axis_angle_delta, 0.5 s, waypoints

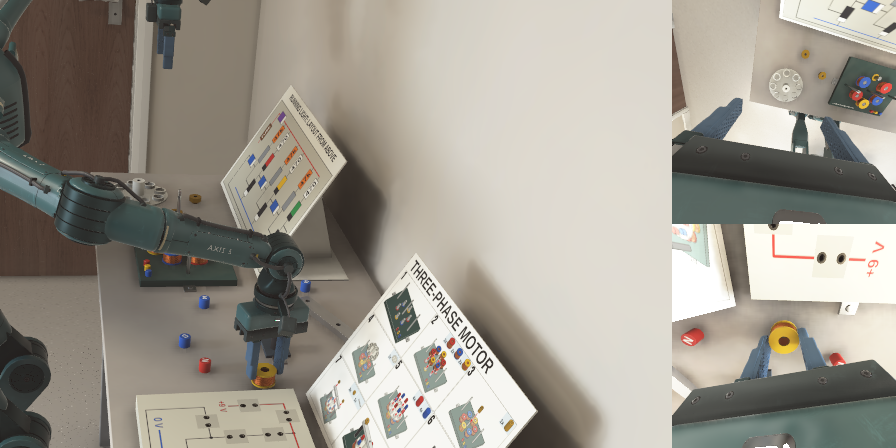R 541 -458 34, -2 1 -100, -97 -25 1, 39. L 448 348 332, 0 0 -100, 0 -100 0, 110. Base. Camera 188 -1735 896, 30 86 -41, 95 -27 13

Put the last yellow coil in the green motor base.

right position: -0.1 3.0 7.2; rotation: 0.22 -0.74 -0.63 0.1; gripper: 0.1
left position: 0.0 0.0 0.0
base: 0.0 0.0 0.0
